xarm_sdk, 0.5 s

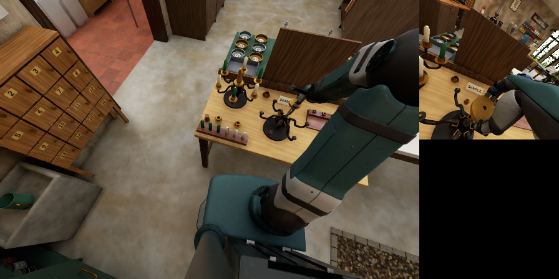R 560 -139 264, 7 12 -99, 88 -48 0, 50, tips 15 12 124, 24 77 125, 7 77 125. Base. Camera 1 183 886, 43 8 -90, 17 -98 0
arm.set_servo_cartesian([559.9, -139.0, 264.0, -180.0, -7.9, 61.6])
arm.set_gripper_position(443)
arm.move_thumb(15.0, 12.0, 124.3)
arm.move_index(24.3, 77.4, 125.2)
arm.move_middle(6.6, 76.7, 125.2)
base.move(0.0, 0.0, 0.0)

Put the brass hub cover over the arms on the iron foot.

arm.set_servo_cartesian([560.3, -138.3, 251.7, -180.2, -8.1, 61.6])
arm.set_gripper_position(311)
arm.move_thumb(16.1, 32.9, 121.2)
arm.move_index(22.9, 65.9, 123.3)
arm.move_middle(6.4, 66.6, 122.5)
